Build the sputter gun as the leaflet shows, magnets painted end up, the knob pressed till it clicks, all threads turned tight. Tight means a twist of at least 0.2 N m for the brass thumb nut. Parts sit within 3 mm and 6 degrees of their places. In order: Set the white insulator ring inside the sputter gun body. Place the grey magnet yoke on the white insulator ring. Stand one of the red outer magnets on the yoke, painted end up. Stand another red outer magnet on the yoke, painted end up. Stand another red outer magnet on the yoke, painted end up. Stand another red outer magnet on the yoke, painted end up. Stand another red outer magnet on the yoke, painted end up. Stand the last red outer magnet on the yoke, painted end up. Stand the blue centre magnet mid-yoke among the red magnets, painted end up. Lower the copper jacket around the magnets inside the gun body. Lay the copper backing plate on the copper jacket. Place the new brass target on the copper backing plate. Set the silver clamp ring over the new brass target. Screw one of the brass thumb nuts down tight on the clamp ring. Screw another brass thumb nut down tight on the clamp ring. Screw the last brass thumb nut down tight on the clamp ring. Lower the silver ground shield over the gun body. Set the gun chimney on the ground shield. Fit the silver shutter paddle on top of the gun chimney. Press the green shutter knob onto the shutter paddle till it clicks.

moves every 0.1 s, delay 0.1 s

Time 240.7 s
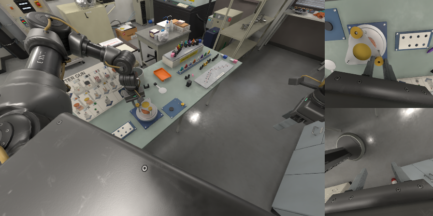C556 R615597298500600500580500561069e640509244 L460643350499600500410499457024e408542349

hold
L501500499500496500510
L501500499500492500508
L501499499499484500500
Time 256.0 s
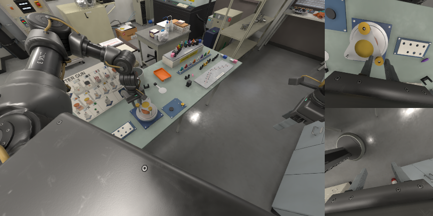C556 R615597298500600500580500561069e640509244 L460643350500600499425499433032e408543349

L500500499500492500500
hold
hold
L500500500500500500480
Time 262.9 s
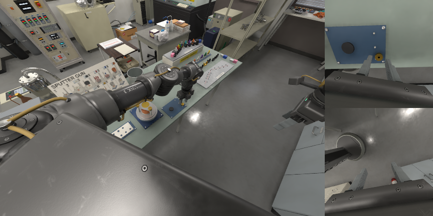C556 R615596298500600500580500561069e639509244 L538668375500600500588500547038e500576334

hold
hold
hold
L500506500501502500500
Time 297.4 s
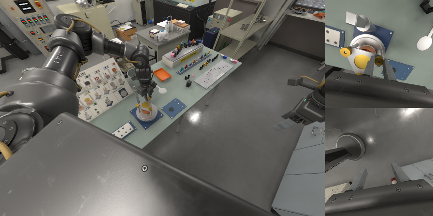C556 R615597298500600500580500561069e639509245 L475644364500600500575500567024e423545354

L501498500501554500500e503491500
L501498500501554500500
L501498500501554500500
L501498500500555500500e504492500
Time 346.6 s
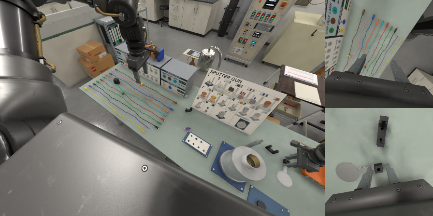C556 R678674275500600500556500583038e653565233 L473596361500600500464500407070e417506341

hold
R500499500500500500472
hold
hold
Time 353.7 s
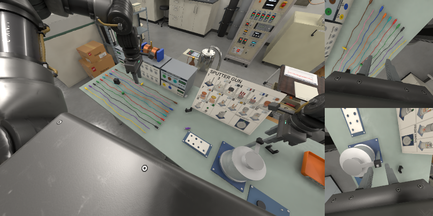C556 R612614290500600501558499581034e646524244 L464607368500600500484500401038e413513343

R506463517e490475501 L466540526500478500500e481534505
R506467516499500500500e487472503 L467539526500478500500e483536504
R506474512e488477502 L467540526501478500500
R504482509e492486501 L467540526501478500500
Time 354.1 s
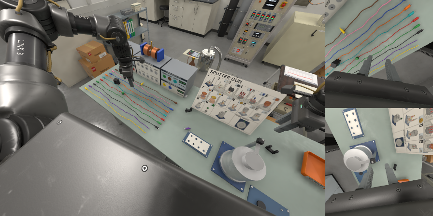C556 R614599296500600500558500581034e642514244 L450624378501600499516499401038e405529345

R502491504 L467539526501478500500e493530502
R501497501 L468538525500478500500e494532502
L468539525500478500500
L467539526501478500500
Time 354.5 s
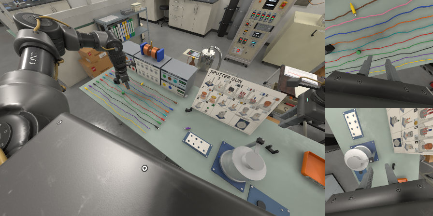C556 R615595298500600500558500581034e640510244 L437639388501600499543499410038e401542346

L468539526501478500500
L468539526501478500500
L472536524501479500500
L476531520501482500500
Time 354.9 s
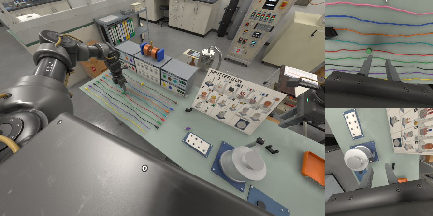C556 R615596298500600500558500581034e640510244 L423655398500600499570499428038e404554348

L485525513500489500500
L493520507
L499511503
L500503501
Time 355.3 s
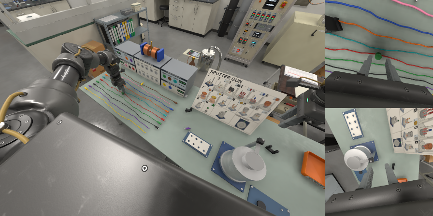C556 R615596298500600500558500581034e640510244 L415668404500600499581499442038e412565350

hold
hold
hold
hold
hold
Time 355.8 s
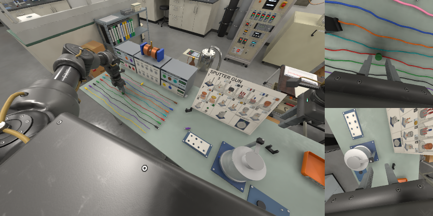C556 R615596298500600500558500581034e640510244 L415668404500600500581499441038e412566350

L500507499
L499514499
L499518499
L500516500501499501500
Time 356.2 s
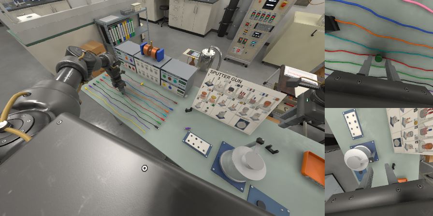C556 R615596298500600500558500581034e640510244 L415671404500600500581499442038e413568350

L501510500
L500503500500500500500
hold
hold
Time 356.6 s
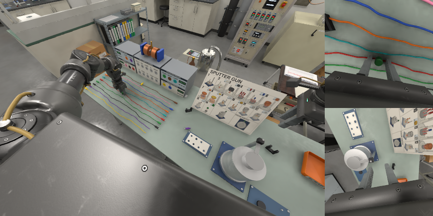C556 R615596298500600500558500581034e640510244 L415675404500600500581500442038e415572350

hold
L500500500500500500471
hold
hold
hold
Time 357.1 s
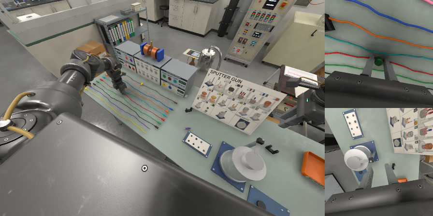C556 R615596298500600500558500581034e640510244 L415675404500600500581500442028e415572350

hold
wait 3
L500491500
L500481500
L501472499
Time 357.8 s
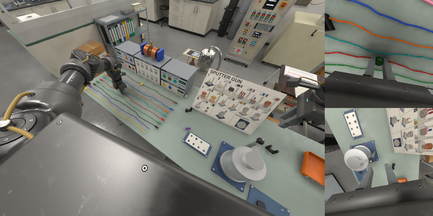C556 R615596298500600500558500581034e640510244 L415675404500600500581500442020e415571350

L502467497
L506466494
L512468491
L519469486500502500500
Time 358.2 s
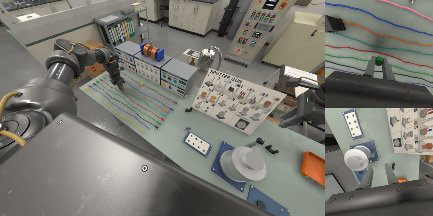C556 R615596298500600500558500581034e640510244 L416661403500600500581500442020e408561349

L525468481500504500500
L529467477499505500500
L531465475499505500500
L533464475499504500500
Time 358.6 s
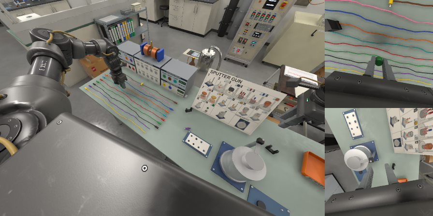C556 R615596298500600500558500581034e640510244 L426648396500600501579501438020e401551347

L533464475499504500500e499477498
L533465475499504500500
L533464475499504500500e506475500
L533464475499504500500e508473500
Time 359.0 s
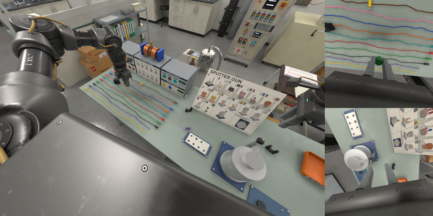C556 R615596298500600500558500581034e640510244 L440632386499600501574501433020e400542345

L533465475499505500500e512469500
L533465474499505500500e514467499
L533464475499504500500e516469499
L533464475499504500500e519467498
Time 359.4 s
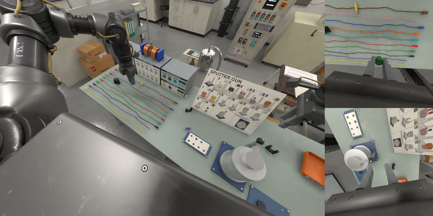C556 R615596298500600500558500581034e640510244 L453617375500600501570501428020e404529345

L532465475499504500500e520468497
L529467477500504500500e518473496
L527470480500503500500e518474495
L520478485499502500500e516475494
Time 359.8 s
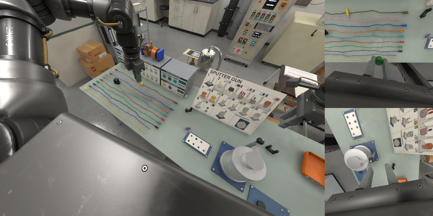C556 R615596298500600500558500581034e640510244 L465604366500600500566501425020e412516344

L514485490499502500500e511482495
L507493495e505492498
L502498498
hold
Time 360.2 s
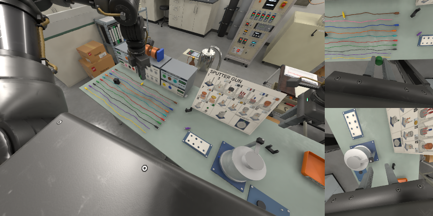C556 R615596298500600500558500581034e639510244 L473596361499600500563501423020e417509343

hold
hold
B500500493
B500500482
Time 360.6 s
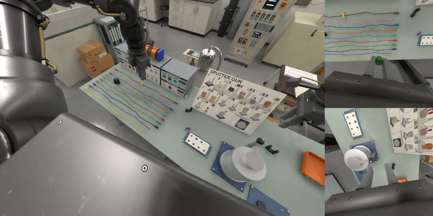C556 R615596298500600500558500581034e640510244 L473596360499600500563500423020e417509342

B500500468
R502500499 L502499500 B500500457
R503500498 L503499499 B500500445
L503499499 B500500438
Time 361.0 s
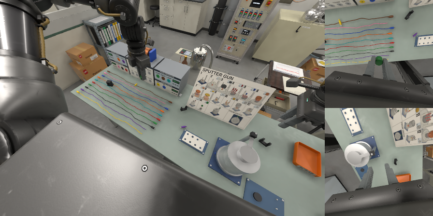C556 R615595298500600500558500581034e640510244 L473596361500600500564500423020e418509342

R501500498 B500500431
B500500426
L500500499 B500500423
B500500424
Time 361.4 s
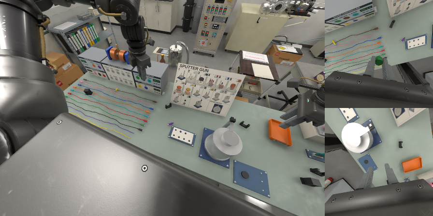C556 R615596298500600500558500581034e640510244 L474596361499600500564500423020e418509342

B500500426
B500500431
B500500437
B500500446
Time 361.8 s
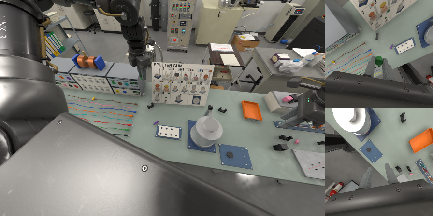C556 R615596298500600500558500581034e640510244 L474596361499600500563500423020e417509343

L498500500 B500500457
B500500469
R498500501 L498500501500500499500 B500500481
L498500500
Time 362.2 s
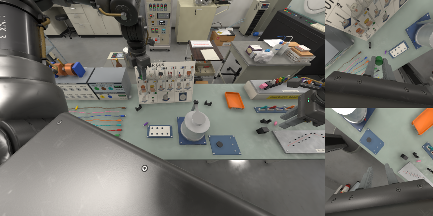C556 R615596298500600500558500581034e640510243 L473596361499600500563500423020e419509344

R498499502 L497500500
hold
hold
hold
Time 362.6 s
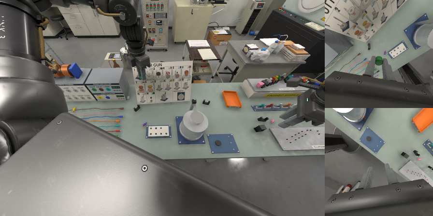C556 R615596298500600500558500581034e640510244 L473596360500600500563500423020e417509342

hold
L508502498500504500500
L517504496500508500500
L529507493500513500500
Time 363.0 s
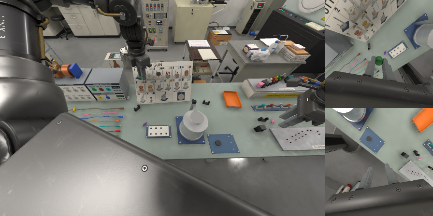C556 R615596298500600500558500581034e640510244 L474596360500600500562500422020e417509343

L539509491500518500500
L546511489500521500500
L549511488500523500500
L551512488500524499500e550501503
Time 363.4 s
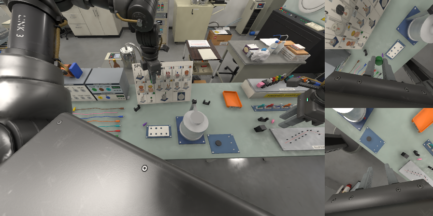C556 R615596298500600500558500581034e640510244 L489600357500600500542500409020e432510346

L550512488500524499500
L549512488500523500500
L550512488500523500500
L551512488500523499500
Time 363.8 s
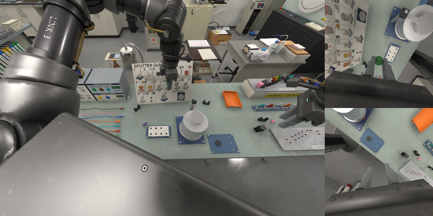C556 R615596298500600500558500581034e640510244 L510605352499600500508500400020e454511347

L550512488500523499500
L549512489501523499500
L546511489501522499500
L537509491500519500500
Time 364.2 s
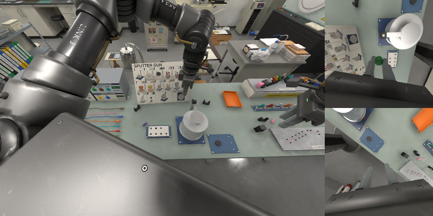C556 R615596298500600500558500581034e640510244 L532610348500600500474500403020e475515343

L527508494500515500500
L517510496500509499500
L508511498
L503508500
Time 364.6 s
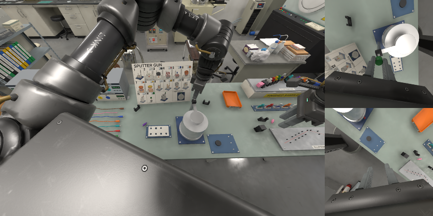C556 R615596298500600500558500581034e639510245 L543614345500600500454500411020e487518339

hold
hold
L499500499
hold
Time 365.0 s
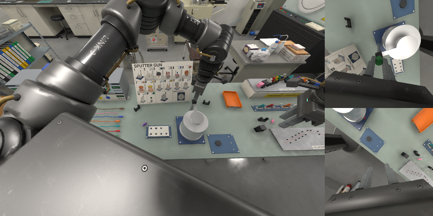C556 R615596298500600500558500581034e640510244 L545616345500600500453500412020e488520339

hold
hold
L500501500
L499503500
L499504500
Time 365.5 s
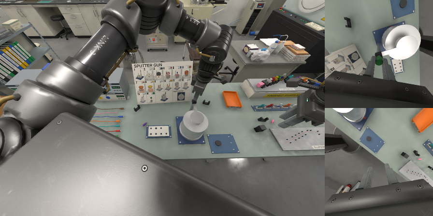C556 R615596298500600500558500581034e640510244 L545617345500600500453500412020e488520339

L498505500
L499505500
L499505500
L500504500
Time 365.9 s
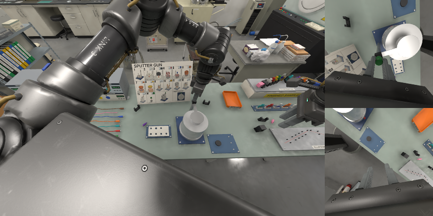C556 R615596298500600500558500581034e640510244 L544619345500600500453500412020e488521340

L500504500
L499505500
L499504500
L499502500
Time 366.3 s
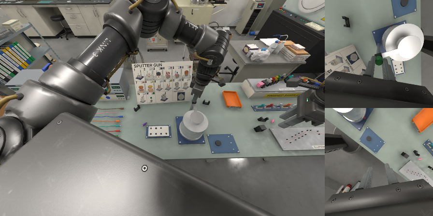C556 R615596298500600500558500581034e640510244 L544621345500600500453500412020e488523340

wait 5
L499503500
L499504500
L499505500
L499506500
L499507500
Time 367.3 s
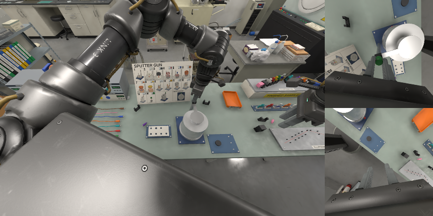C556 R615596298500600500558500581034e640510245 L545621345501600500453500412020e489523340

L499508500
L499509500
L499510500
L499511500
L499512500
hold
